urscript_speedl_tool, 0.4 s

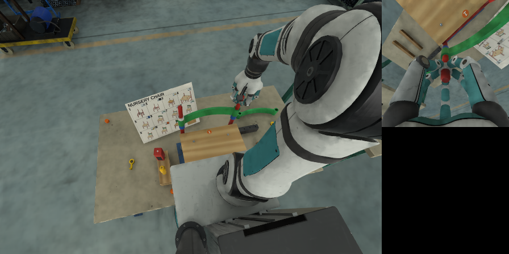R 220 572 442, 0 100 0, -10 0 99, 23, tips 0 -20 146, 19 -6 146, 12 16 146, -11 16 146, -18 -6 146. Base. Head -12 62. Camera 1033, 0 88 47, 100 0 0

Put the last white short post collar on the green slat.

speedl(in_tool([-0.001, 0.002, 0.102, 0.00, 0.00, 0.00]), a=5)
rq_move(242)
set_thumb([0.000, 0.000, 0.000])
set_index([0.000, 0.000, 0.000])
set_middle([0.000, 0.000, 0.000])
set_ring([0.000, 0.000, 0.000])
set_little([0.000, 0.000, 0.000])
set_base([0.000, 0.000, 0.000])
set_head([0.00, 0.00])
